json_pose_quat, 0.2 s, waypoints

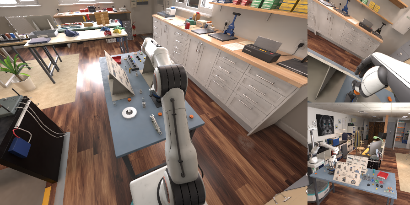R 746 -266 171, 10 -2 -99, -6 -100 1, 24, tips 27 49 175, 34 94 178, 9 94 178, -14 57 94, -30 56 85. Base. Head -22 45. Camera 18 125 689, 66 -27 -71, -37 -93 0
{"arm": {"position": [0.746, -0.266, 0.171], "rotation": [0.006, 0.998, -0.030, 0.051], "gripper": 0.024, "thumb": [0.027, 0.049, 0.175], "index": [0.034, 0.094, 0.178], "middle": [0.009, 0.094, 0.178], "ring": [-0.014, 0.057, 0.094], "little": [-0.030, 0.056, 0.085]}, "base": [0.000, 0.000, 0.000], "head": [-0.384, 0.782]}

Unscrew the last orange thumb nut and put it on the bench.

{"arm": {"position": [0.733, -0.245, 0.171], "rotation": [0.005, 0.998, -0.031, 0.049], "gripper": 0.036, "thumb": [0.023, 0.035, 0.177], "little": [-0.029, 0.056, 0.085]}}
